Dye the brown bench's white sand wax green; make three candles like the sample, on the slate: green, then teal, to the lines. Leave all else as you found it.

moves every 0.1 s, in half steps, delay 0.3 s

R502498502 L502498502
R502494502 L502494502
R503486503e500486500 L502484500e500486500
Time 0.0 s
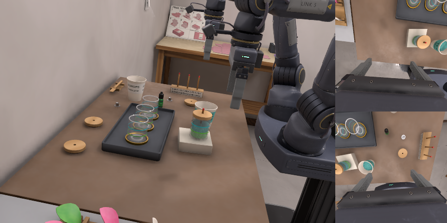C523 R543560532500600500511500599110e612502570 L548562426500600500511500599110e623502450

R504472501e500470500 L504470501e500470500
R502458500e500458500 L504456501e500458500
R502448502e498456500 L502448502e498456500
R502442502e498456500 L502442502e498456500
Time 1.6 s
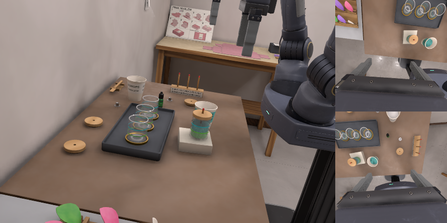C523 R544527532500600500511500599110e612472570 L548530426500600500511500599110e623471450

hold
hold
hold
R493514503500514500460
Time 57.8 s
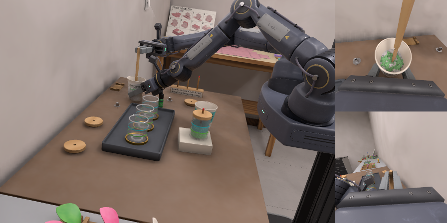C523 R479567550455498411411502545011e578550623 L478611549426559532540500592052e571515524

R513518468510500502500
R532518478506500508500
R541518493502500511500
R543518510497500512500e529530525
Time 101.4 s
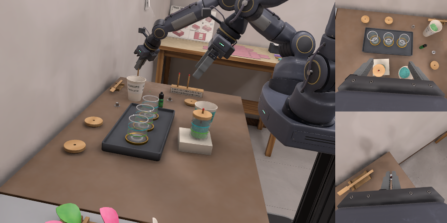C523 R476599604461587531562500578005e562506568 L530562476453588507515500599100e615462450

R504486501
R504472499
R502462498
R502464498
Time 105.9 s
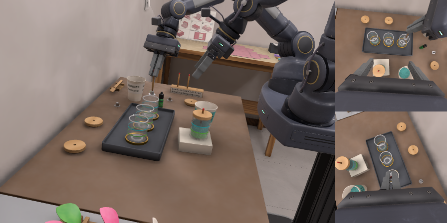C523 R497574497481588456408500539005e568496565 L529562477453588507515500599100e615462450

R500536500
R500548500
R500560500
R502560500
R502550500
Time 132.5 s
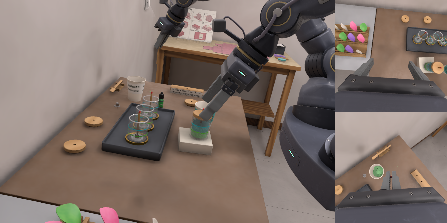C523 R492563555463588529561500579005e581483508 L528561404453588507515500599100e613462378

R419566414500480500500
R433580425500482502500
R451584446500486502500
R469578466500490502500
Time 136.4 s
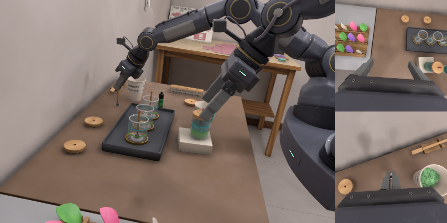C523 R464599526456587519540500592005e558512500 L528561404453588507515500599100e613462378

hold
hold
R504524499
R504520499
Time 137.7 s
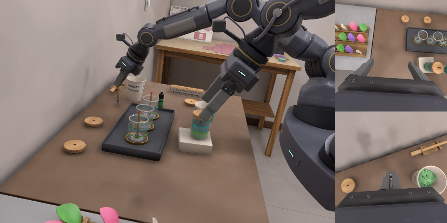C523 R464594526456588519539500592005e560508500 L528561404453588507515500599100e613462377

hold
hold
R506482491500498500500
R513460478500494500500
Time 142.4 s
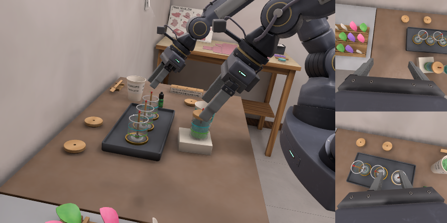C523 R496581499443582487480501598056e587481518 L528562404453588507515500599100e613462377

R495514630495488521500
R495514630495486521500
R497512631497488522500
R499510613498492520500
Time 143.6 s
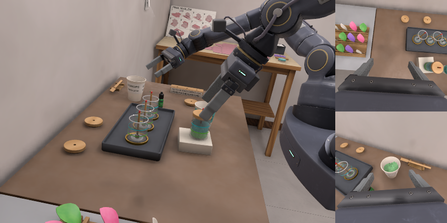C523 R494587554425559470463500593100e607515564 L528561404453588507515500599100e613462377

hold
R499498496
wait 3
R497508495
R492522492
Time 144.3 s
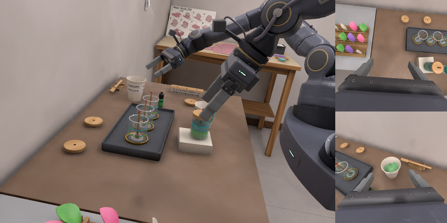C523 R493587554425559470463500593100e606515564 L528561404453588507515500599100e613462378

R482540490
R476554488
R473562486
R469560483
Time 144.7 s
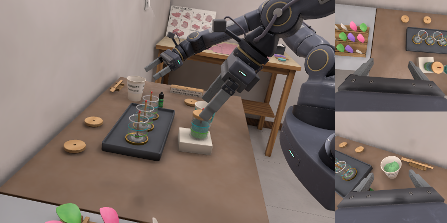C523 R491592553425559470463500593100e604519564 L528561404453588507515500599100e613462377

R469550483
R469540485
R471530485500500500500
R472522487
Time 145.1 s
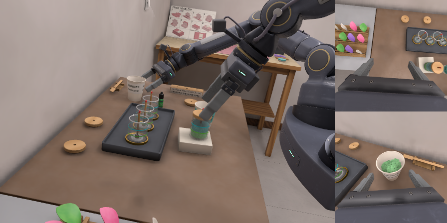C523 R485604550425559470463500593100e596530564 L528561404453588507515500599100e613462377

R480516489
R488510491
hold
R500498498
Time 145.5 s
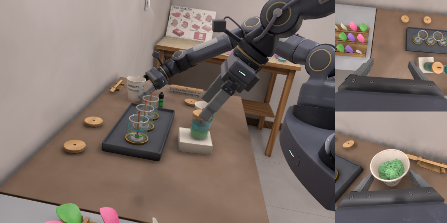C523 R479610547425559470463500593100e591535562 L528561404453588507515500599100e613462377

R502498500500500500460
R500498500500500500460
R500498498500500500460
hold
R502496498500500500460
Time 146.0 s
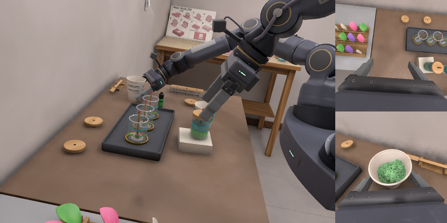C523 R478611547425559470463500593100e589537561 L528561404453588507515500599100e613462377

hold
R502498498
hold
hold
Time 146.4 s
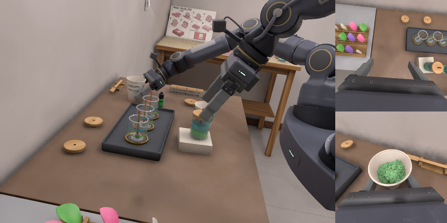C523 R478611547425559470463500593062e589537561 L528561404453588507515500599100e613462377

hold
hold
hold
R502498498500500502493
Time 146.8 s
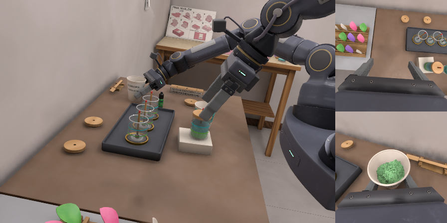C523 R478611547425559470463500593059e589537561 L528561404453588507515500599100e613462377

hold
R500498498500500500500
hold
hold
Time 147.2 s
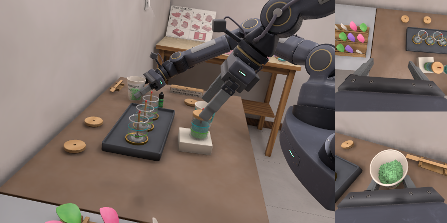C523 R478611547425558469463500593053e590537561 L528561404453588507515500599100e613462377

R502498498500500500509
hold
hold
R502498498500500500504
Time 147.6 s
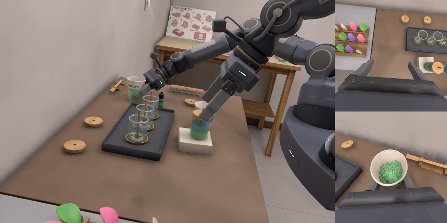C523 R478611547425559470463500593052e590537561 L528561404453588507515500599100e613462377

hold
hold
hold
hold
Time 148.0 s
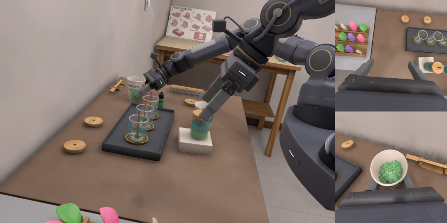C523 R478611547425559469463500593053e590537561 L528561404453588507515500599100e613462377

hold
hold
hold
R500498500500500500506
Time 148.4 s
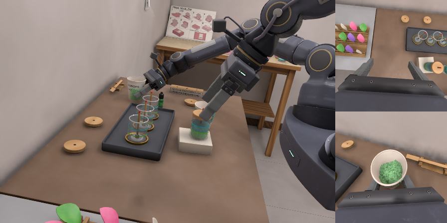C523 R478611547425559469462500593051e590537561 L528561404453588507515500599100e613462377

hold
hold
hold
hold
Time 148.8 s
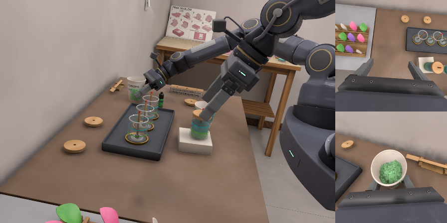C523 R478611547425559469462500593051e590537561 L528561404453588507515500599100e613462377

hold
R502492498 L496506516503504505460
R502484498 L489516539507510514460
R501470494503494503500 L478530571513520523460
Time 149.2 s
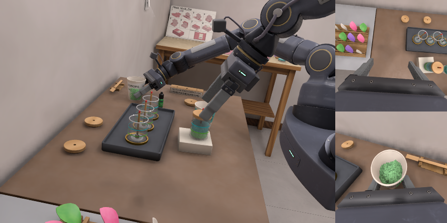C523 R478611547425559469462500593051e590537561 L528561404453588507515500599100e613462377

R501462488507484506500 L470542598517528533500
R501460476516468510500 L464548613522530540500
R502464466524452514500 L462550621523532544460
R504468456531440515500 L464548623522532546460
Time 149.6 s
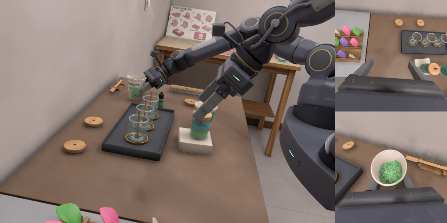C523 R478608547425559469461499592051e590535561 L525565412446583515522497597100e609461384

R504472454535434516500 L466550623520530548460e395588657
R505472452540434513500 L469546618520526548460e409608649
R508474457543436508500 L474542607519524543460e425616624
R508474457546438504500 L480532580515518534464
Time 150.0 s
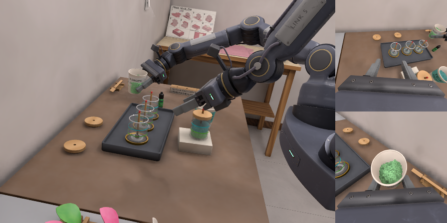C523 R478600539434559453431478569051e588534559 L516577441429556542547494588057e584474417

R507476461549440501500 L488520553509512525500
R508478463549444499500 L494508525505506513500
R508478467550450497500
R507480471551454493500
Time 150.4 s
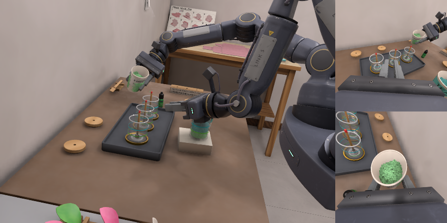C523 R479596530455572448411459520051e579529551 L510585461424530558560500580000e573493437

R504478472551456491500
R504478472554460490500
R506478475554464490500 L502498498
R505480477552466489500
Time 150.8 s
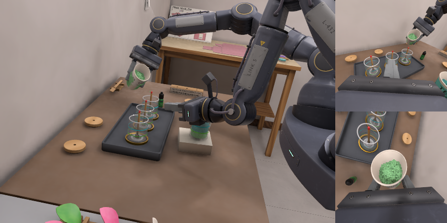C523 R480592525472588462410462478051e573522543 L510586463424527559562501579000e572494438

R504480482548472488500
R503484486537480490500
R502488490524488495500
R503494495513494499500
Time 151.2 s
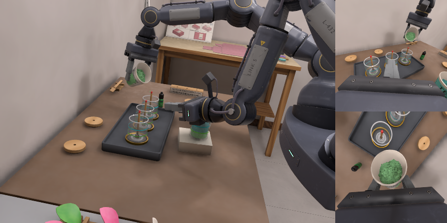C523 R481588519487599496421487440051e564514524 L510586463424527559562501579000e572494438

R503496497504498499500
hold
hold
hold
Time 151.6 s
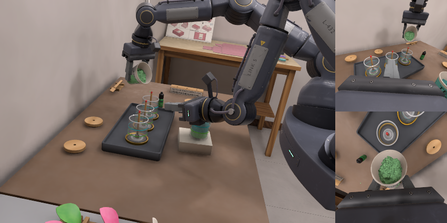C523 R481586518491599511426500433051e563512519 L510586463424527559562501579000e572494438

hold
L500498498
R504498501 L498498498
hold
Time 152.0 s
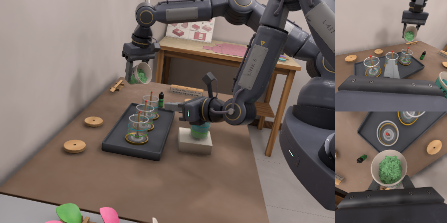C523 R481586518491599510426501433051e563513519 L510586463424527559562501579000e572494438

hold
hold
hold
hold
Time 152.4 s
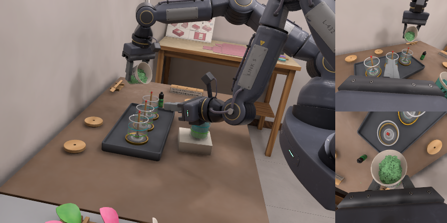C523 R481586518491599510426500433051e563512520 L510586463424527559562501579000e572494437

hold
hold
R505500495505500505500
R509504490512500511500
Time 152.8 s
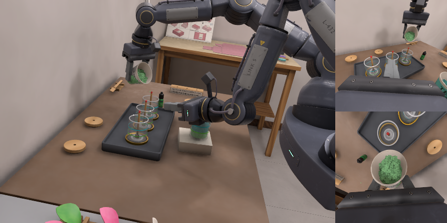C523 R481586518491599510426500433051e563513520 L510586463424527559562501579000e572494437

R514510483518500519500
R517514481524500522500
R514512483520500519500
R509506486517500516500
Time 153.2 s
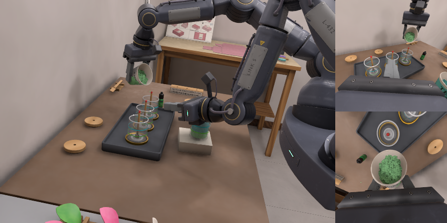C523 R481587517488598514426500433051e564510520 L510586463424527559562501579000e572494437

R508494492520500519500
R508488494524500522500
R502502498498502498500
R498516502475502476500
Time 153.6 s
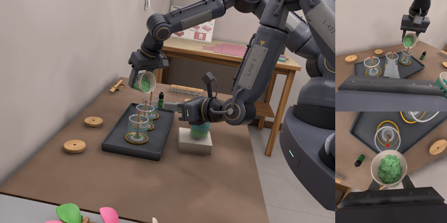C523 R484590514473591530426500433051e568499514 L510586463424527559562501579000e572494437

R499504504493500494500
R505484497522498521500
R506488491508498508500
R500508498481500483500
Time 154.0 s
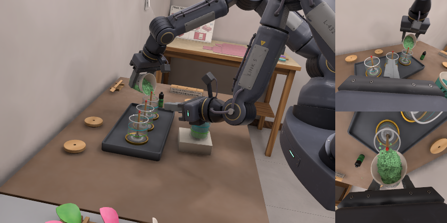C523 R484591514476593528425500434051e567501515 L509586463424527559562501579000e572494437

R501504504497502495500
R505482497524500522500
R506486491508498508500
R500508500481500483500
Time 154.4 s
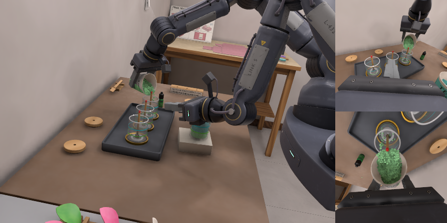C523 R484590514474592530425500434051e567501515 L510586462424527559562501579000e572494437

R499504504497502497500
R505482497524500522500
R506486491508498510500
R500508500481500483500
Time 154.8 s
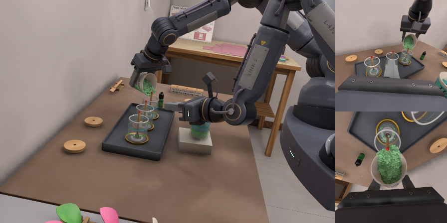C523 R484590514473591531425500434051e568500513 L510586463424527559562501579000e572494437

R499504504497500497500
R505484495524500522500
R506488491510498509500
R500508500481500483500
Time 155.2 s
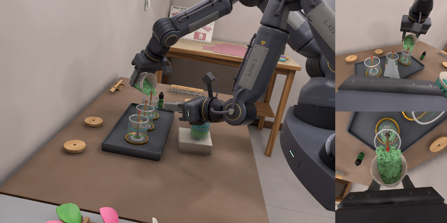C523 R484589514470589534425500434051e568498512 L510586462424527559562501579000e572494437

R499504506495500497500
R505482495524500522500
R507486489510500509500
R500512500478500481500
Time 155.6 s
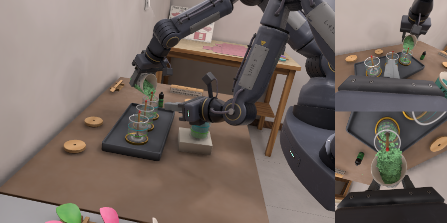C523 R484589514470589534425500434051e568497511 L510586463424527559562501579000e572494437

R495518511474500478500
R499506504489498493500
hold
hold
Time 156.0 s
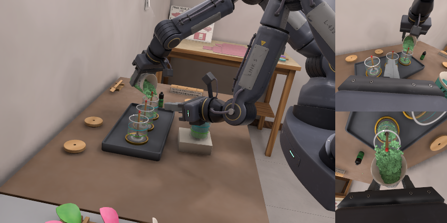C523 R484589514470589534425500434051e568499512 L510586462424527559562501579000e572494437

hold
hold
hold
hold
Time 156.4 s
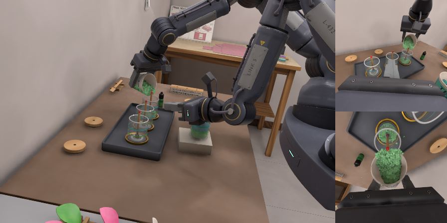C523 R484589514470590533426499433051e568498512 L510586463424527559562501579000e572494437

hold
R505482495522502519500
R508472492536502531500
R504488491510500509500
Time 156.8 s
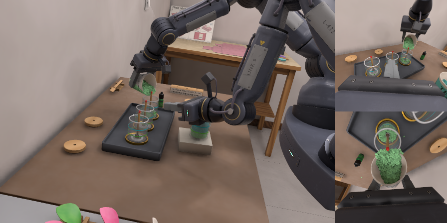C523 R484589514470590533426500433051e568498512 L510586463424527559562501579000e572494437

R497514503478500481500
R498508508488500491500
R505488497513498513500
R504492491503498503500
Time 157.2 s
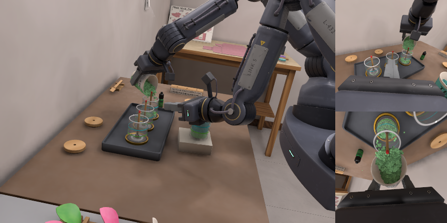C523 R485587512461581544425500434051e569494505 L510586462424527559562501579000e572494437

R500512502480500481500
R499506506493500494500
R505484497520500519500
R504488491507500506500
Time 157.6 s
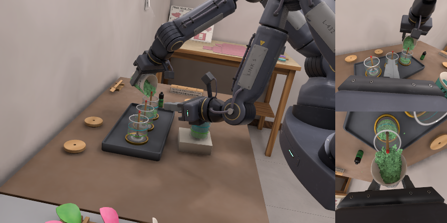C523 R485588513465585539425500433051e568497509 L510586462424527559562501579000e572494437

R500512500478500479500
R496518509474500478500
R499506504489500493500
R503494497500500502500
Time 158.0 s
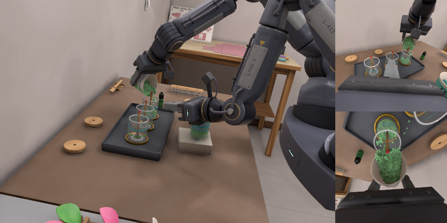C523 R485587513463583542425500433051e569494505 L510586462424527559562501579000e572494438

hold
hold
hold
hold
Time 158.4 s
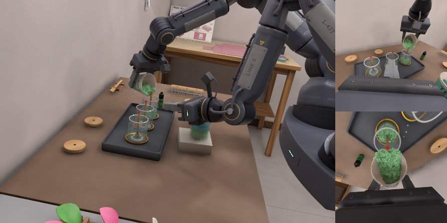C523 R484590514471590532425500434051e568498511 L510586463424527559562501579000e572494437

hold
hold
R500492502498500498500
R496486501493500494500
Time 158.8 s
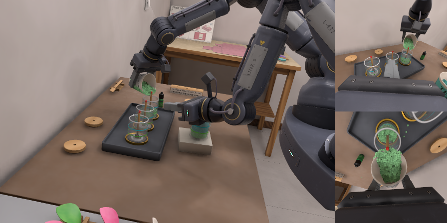C523 R484590514471590532425500434051e568498511 L510586463424527559562501579000e572494437

R489478493492500492500
R486474478491500494500
R485478449
R487488423498500498500
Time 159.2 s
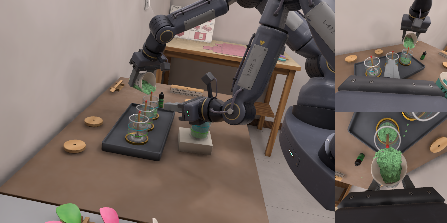C523 R483588514473592530425500434051e567499513 L510586463424527559562501579000e572494437

R493500414
R498510420503500503500
R505518442506498508500
R510522463508498510500
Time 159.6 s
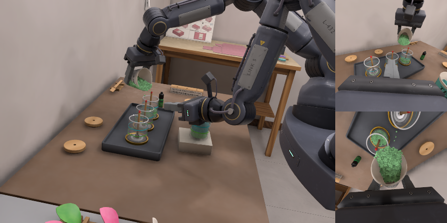C523 R480585503476593527425500434051e564502506 L510586463424527559562501579000e572494437

R510514482510500510500
R508502492512500511500
R508484492526500522500
R510472490534500530500
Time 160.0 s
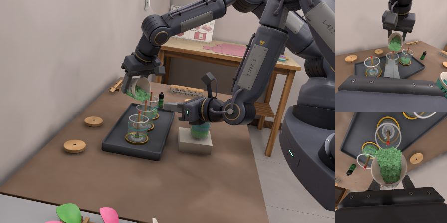C523 R480588492472591530426499433051e563501500 L510586463424527559562501579000e572494437

R505490495509500506500
R497516503478500481500
R496508507490500491500
R504486499513500513500
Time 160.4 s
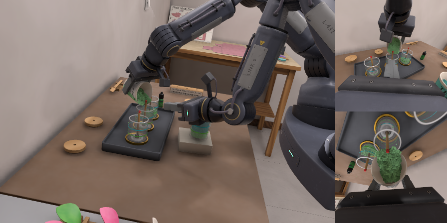C523 R482586490459579546426500433051e566496490 L510586462424527559562501579000e572494437

R506492493502500502500
R500514502480500481500
R499506506495500495500
R505482497520500519500
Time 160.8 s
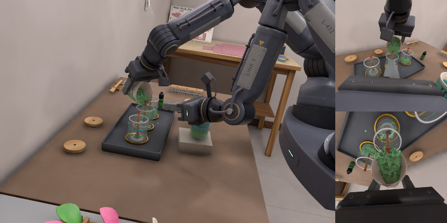C523 R482587490461581543426500433051e566497492 L510586463424527559562501579000e572494437

R506488491506500508500
R500510500481500483500
R499504506495500495500
R504484499520500519500
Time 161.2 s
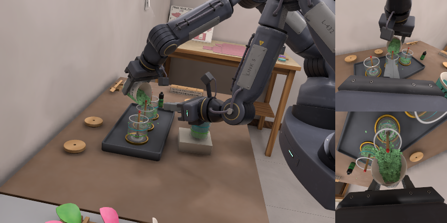C523 R482587491461581544426500433051e566497491 L509586463424527559562501579000e572494437

R506490493506500508500
R500512500479500483500
R499504506495500495500
R505484497520500519500
